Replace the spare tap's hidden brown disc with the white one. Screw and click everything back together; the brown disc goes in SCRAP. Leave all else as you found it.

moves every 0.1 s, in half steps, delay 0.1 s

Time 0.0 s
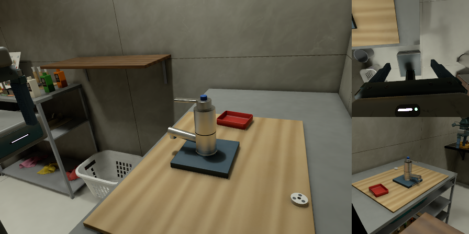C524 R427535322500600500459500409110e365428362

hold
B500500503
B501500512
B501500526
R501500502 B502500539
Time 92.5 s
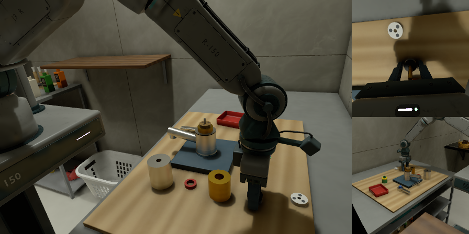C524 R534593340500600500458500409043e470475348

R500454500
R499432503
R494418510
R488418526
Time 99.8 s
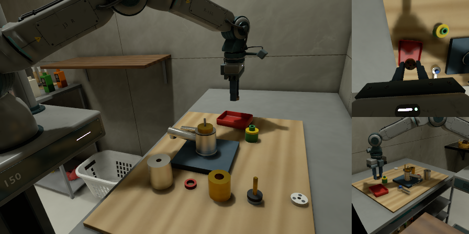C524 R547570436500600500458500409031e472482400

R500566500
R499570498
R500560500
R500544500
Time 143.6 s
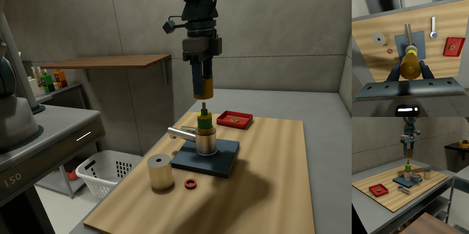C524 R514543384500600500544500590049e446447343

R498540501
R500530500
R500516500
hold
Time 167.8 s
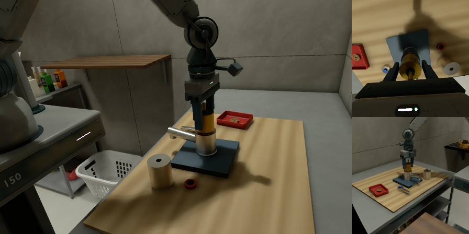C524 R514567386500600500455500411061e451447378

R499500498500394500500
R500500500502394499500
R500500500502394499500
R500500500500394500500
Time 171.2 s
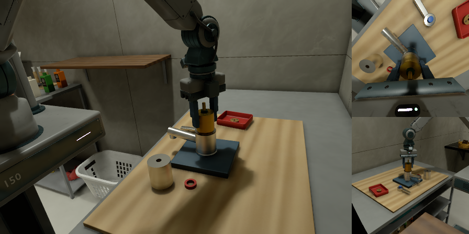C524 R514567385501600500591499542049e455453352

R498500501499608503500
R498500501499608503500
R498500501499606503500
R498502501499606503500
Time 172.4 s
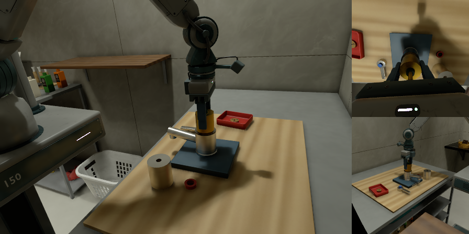C524 R514567385501600499460500408049e451447377

R498502501503606501500
R498502501503608501500
R498502501501608502500
R498502501500606500500
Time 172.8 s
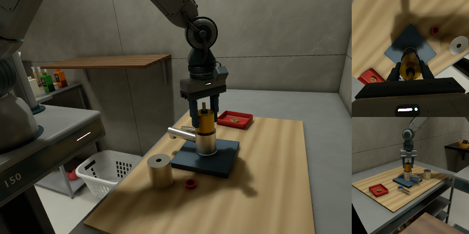C524 R514567385500600500406500466049e451447385

R498502501500606500500
R498502501500606500500
R500502500500606500500
R500502500500600500500
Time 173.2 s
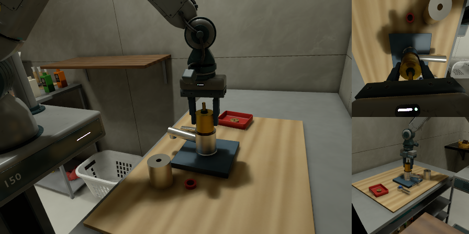C524 R514567385500600500410500544049e450449393

R500502500500562500500
R498502501500522500500
hold
hold
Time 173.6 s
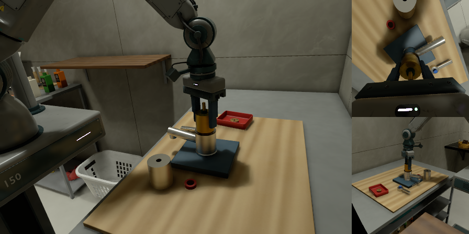C524 R514567385500600500440500580049e449450398

R500502500500500500512
hold
hold
R499500498
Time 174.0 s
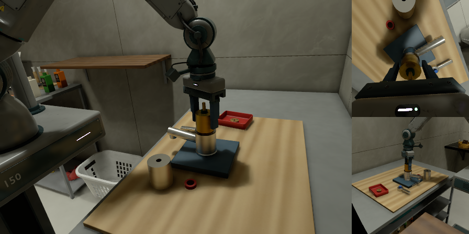C524 R514567385500600500441500581061e449450398

R499500498500492500500
R500500500500454500500
R500500500500414500500
R499498498502396499500
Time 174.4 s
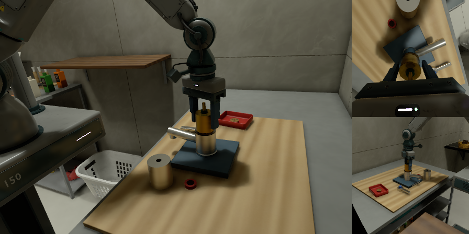C524 R514567386500600500430500571061e450450396

R499498498502394499500
R500500500500394500500
R500500500500394500500
R500500500500394500500
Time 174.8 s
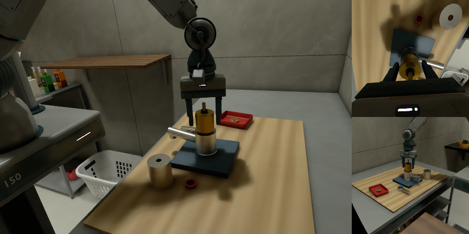C524 R514567385500600500400500500061e450448388

R500500500500394500500
R500500500500392500500
R500498500500392500500
R500498500502394499500
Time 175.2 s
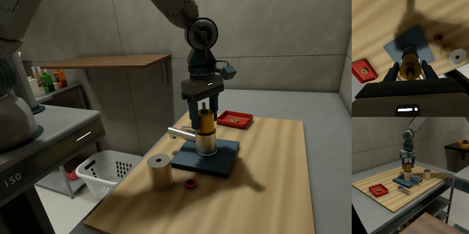C524 R514567385500600500431500428061e451447380

R500500500502394499500
R499500498500394500500
R500500500500394500500
R500500500500394500500
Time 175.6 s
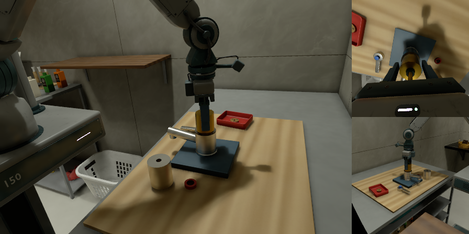C524 R514567385500600500494500400061e452448372

R500500500500394500500
R500500500500394500500
R499500498502392499500
R499500498502392499500
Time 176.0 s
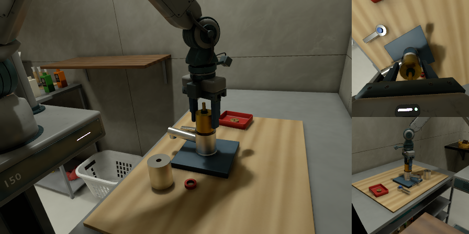C524 R514567386500600500567500426061e453449364

R500500500499394498500
R501500502499394498500
R500498500500394500500
R499498498500394500500e506520452
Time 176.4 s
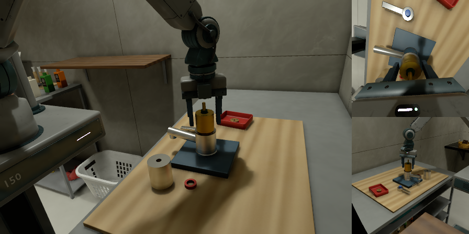C524 R514567386500600500600500508061e454451356

R499500498502394499500
R500500500502394499500
R500500500500400500500
R500500500500438500500
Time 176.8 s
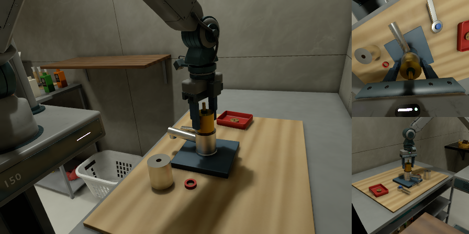C524 R514567385500600500564500577061e455456346

R500500500500478500500
hold
hold
R500500500500502500460
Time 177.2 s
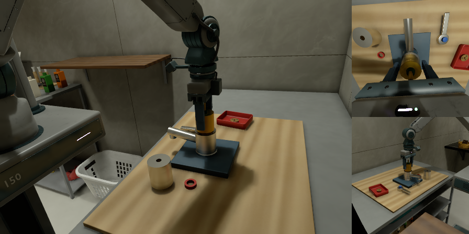C524 R514567385500600500539500592061e456457344

R500500500500500500460
R500500500500500500460
R500500500500500500490
R500500500500500500490
R500500500500500500490
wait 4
R500500500500542500500
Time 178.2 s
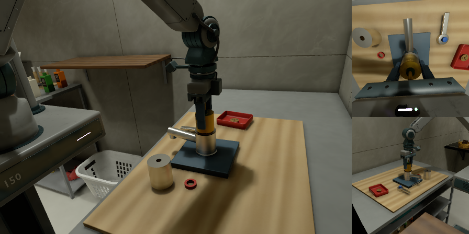C524 R514567385500600500540500592050e456457344

R500500500500584500500
R500500500500600500500
R500500500500600500500
R500500500500600500500
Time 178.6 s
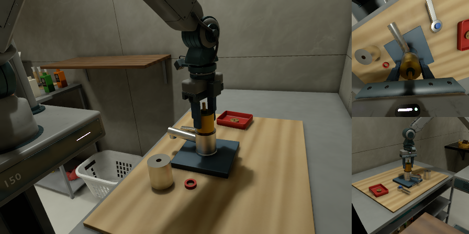C524 R514567385500600500579500562050e455454349

R500500500500600500500
R500502500501600502500
R498502501501600502500
R498502501501600502500
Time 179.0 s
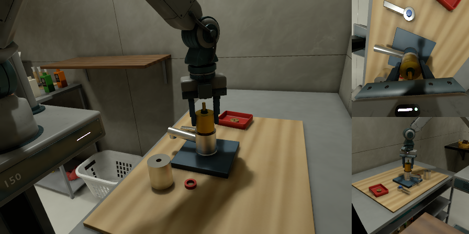C524 R514567385501600500600499491050e454451357

R498502501499600503500
R498502501499600503500
R498502501501600502500
R498502501501600502500
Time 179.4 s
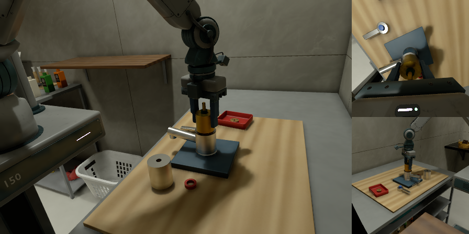C524 R514567385501600500566499425050e453449365

R498502501501600502500
R498502501501600502500
R498502501502600503500
R498502501502600503500
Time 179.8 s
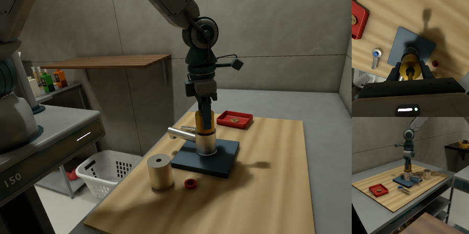C524 R514567385501600499497499400050e452447373

R498502501501600502500
R498502501501600502500
R498502501501596502500
R498502501503576501500
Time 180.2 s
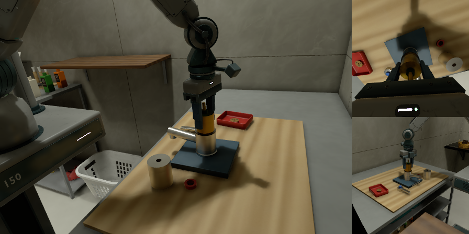C524 R514567385500600499437500423050e451447380

R498502501502554499500
R498502501500542500500
R498502501500542500500
R498502501500542500500
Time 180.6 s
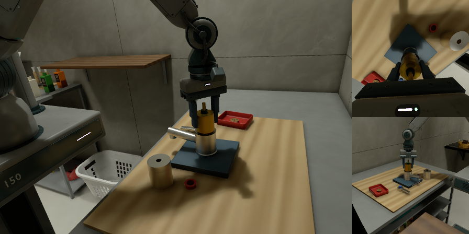C524 R514567385500600500405500468050e451448385

R498502501500540500500
R498502501500532500500
R498502501500522500500
R500502500500516500500
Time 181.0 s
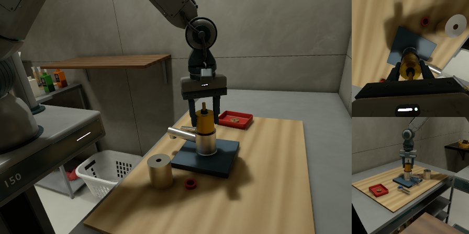C524 R514567385500600500400500494050e450448387

R499502498500516500500
R499502498500518500500
R499502498500516500500
R499502498500516500500
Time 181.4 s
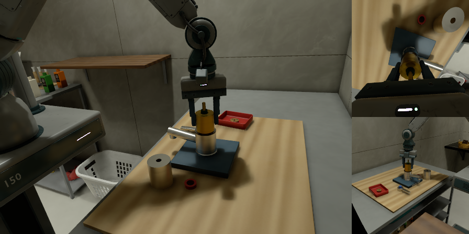C524 R514567386500600500400500505050e450448389

R500500500500500500500
hold
hold
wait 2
R499500498500498500513
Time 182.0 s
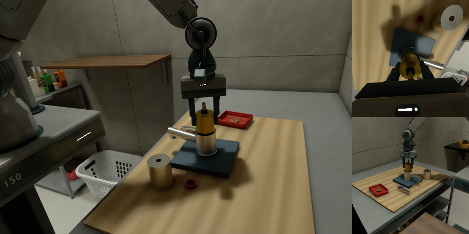C524 R514567386500600499400500508049e450448389

hold
hold
hold
hold
R500490500
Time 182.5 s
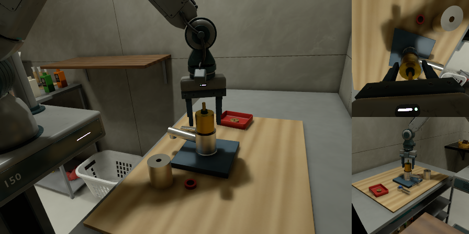C524 R514567386500600499400500507062e450448389

R500476500
R500456500
R500438500
R499424498
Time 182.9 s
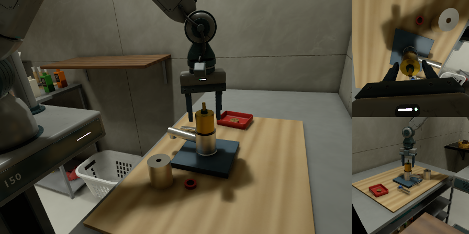C524 R514564386500600499400500507062e448446388

R496418493
R487436470501480502500
R475470443501452502484
R469504428500434500500
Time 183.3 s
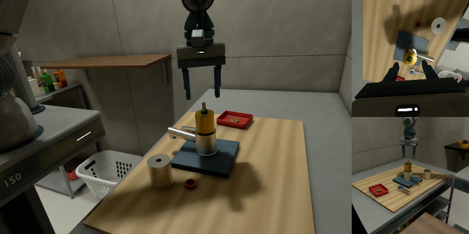C524 R513547384501600500400501505062e440439385

R466528427500428500500
R470548434500426500500
R474566441500426500500
R478578448500426500500
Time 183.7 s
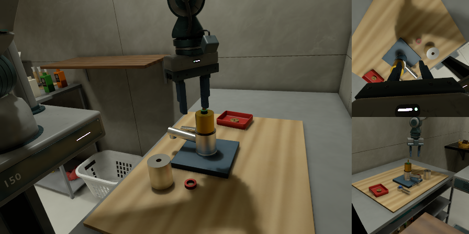C524 R506551368500600500413500451046e438437375

R480584454500426500500
R482580462500438500500
R486570473500458500500
R492554486500476500500
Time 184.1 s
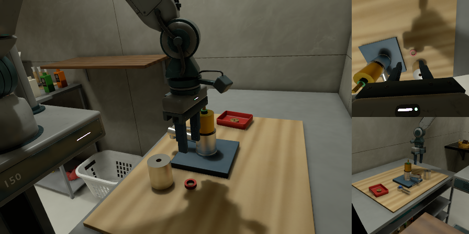C524 R502569358500600500449500414046e446443366

R497538495
R499520498500498500500
R499508498
hold
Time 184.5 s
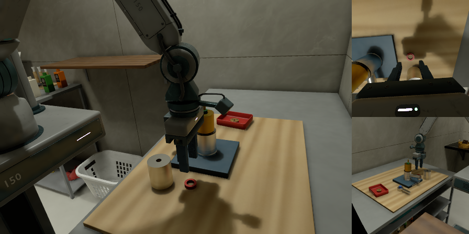C524 R500577356500600500459500409046e451447363

hold
hold
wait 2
R500512500
R500528500
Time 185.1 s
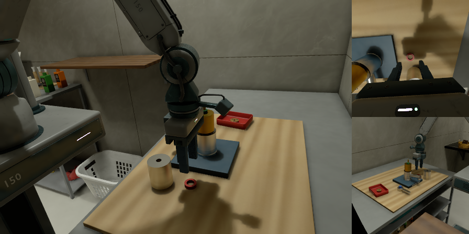C524 R500578356500600500459500409046e451447363

R500542500
R500550500
R498548501
R500540500
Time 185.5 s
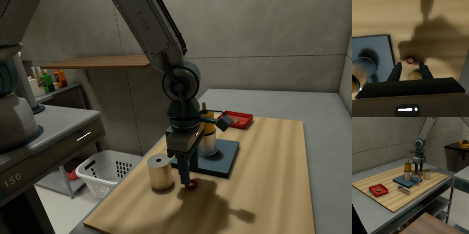C524 R500587356500600500459500409046e456452362

R500528500
R500518500
R500508500
hold
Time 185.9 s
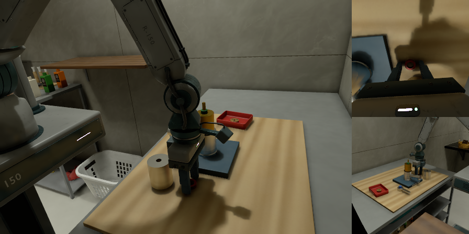C524 R500593356500600500459500409046e460456362

hold
R500500500500500500477
hold
hold
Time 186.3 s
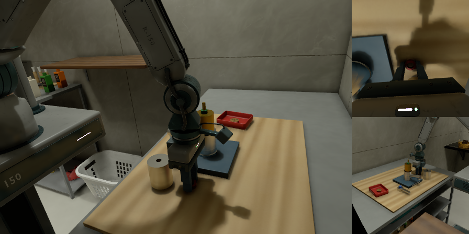C524 R500593356500600500459500409029e460457362

hold
R500500500500500500493
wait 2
R500484500
R500466500
R499442498
R500426500
